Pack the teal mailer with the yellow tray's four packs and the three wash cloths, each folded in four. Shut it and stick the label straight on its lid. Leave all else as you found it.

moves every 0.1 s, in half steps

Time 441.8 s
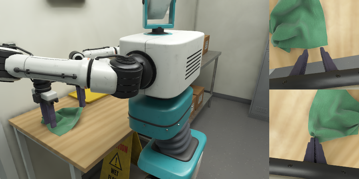C523 R432623484500600500404500528002e498554520 L405625442500600500580500440041e419533373

L525522493500496500500
R501500502 L528524493500496500500
L526524494500496500500
L517522496e500502500
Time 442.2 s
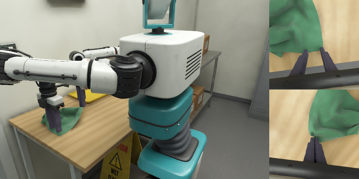C523 R432623484500600500404500528002e498554520 L410630441500600499582500443041e419535372

L510520497
L504518499
L503516500
L500512500
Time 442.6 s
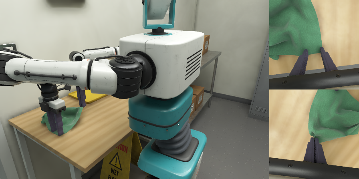C523 R432623484500600500404500528002e498554520 L412634440500600500582500443041e419536372

L500510500
L500506500
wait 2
L500506500500498500493
hold
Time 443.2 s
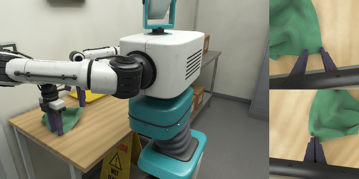C523 R432623484500600500404500528002e498554520 L412635440500600500582500443041e419537372

hold
hold
L500506500500502500495
hold
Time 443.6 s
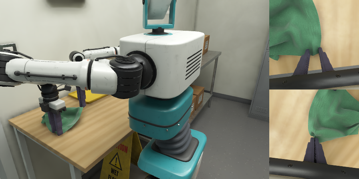C523 R432623484500600500404500528002e498554520 L412635441500600500583500444029e419537372

hold
hold
L500506497500500500493
hold
